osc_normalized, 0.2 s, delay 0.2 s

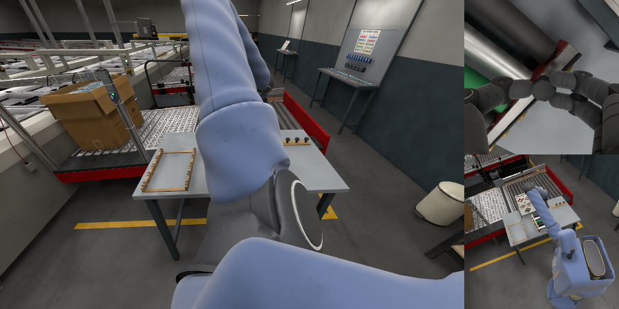R 180 -950 98, -1 0 -100, -58 -82 0, 18, tips 0 -21 158, 15 19 159, -15 20 159. Base. Head -74 37. Camera 79 -94 654, 22 -77 -60, -96 -28 0

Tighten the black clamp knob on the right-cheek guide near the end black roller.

[0.002, -0.007, 0.001, -0.003, 0.014, -0.647, 0.96, 0.000, 0.000, 0.000, 0.000, 0.000, 0.000, 0.000, 0.000, 0.000, 0.000, 0.000, 0.000, 0.000, 0.000]
